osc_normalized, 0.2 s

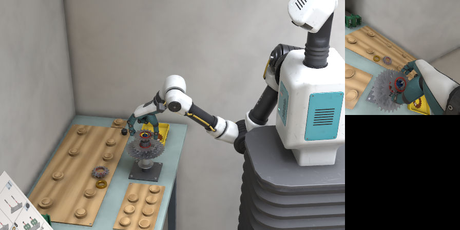R 478 -296 165, 3 1 -100, 94 -34 2, 72, tips 17 3 125, 21 91 126, 3 90 126, -10 40 66, -21 39 60. Base. Camera 495 1291 1208, -6 -85 -52, -100 7 0

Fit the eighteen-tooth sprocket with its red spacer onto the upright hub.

[-0.003, 0.001, -0.047, 0.000, 0.000, 0.000, -0.19, 0.000, 0.000, 0.000, 0.000, 0.000, 0.000, 0.000, 0.000, 0.000, 0.000, 0.000, 0.000, 0.000, 0.000, 0.000, 0.000, 0.000, 0.000]
